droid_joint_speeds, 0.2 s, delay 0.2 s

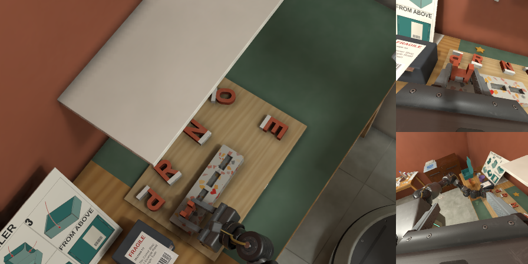R joints 111 28 -39 131 -65 16 -37, 320 8 590, 10 89 -44, 99 -14 -5, 110. L joints 60 58 -109 104 37 -46 -106, 626 381 83, 94 3 -34, 4 -100 0, 47. Torso joints 747. Base. Camera 278 656 1634, 28 -28 -92, -80 -60 -6

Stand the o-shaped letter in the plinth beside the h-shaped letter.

[-0.01, 0.00, 0.00, -0.01, 0.00, 0.00, -0.01, 0.00, 0.03, 0.16, 0.02, 0.36, 0.09, -0.14, -0.21, 0.44, 0.000, 0.000, 0.000, 0.00]
